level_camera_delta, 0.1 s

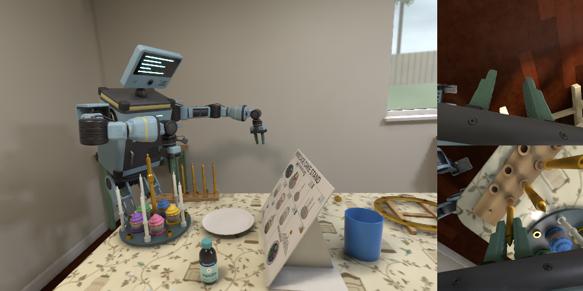R -244 313 1063, 0 100 1, 75 1 -66, 10. L 283 318 1663, 12 99 2, 78 -8 -62, 40. Base. Camera 470, -1 19 98, 100 6 0

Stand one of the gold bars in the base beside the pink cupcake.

R500488500500500500490 L500500500 B500500500
